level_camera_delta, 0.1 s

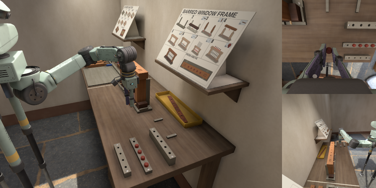R -53 449 744, 4 100 1, 38 -1 -92, 17. Base. Camera 622, 0 48 88, 100 0 0

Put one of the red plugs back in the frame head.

R493465545502500499494
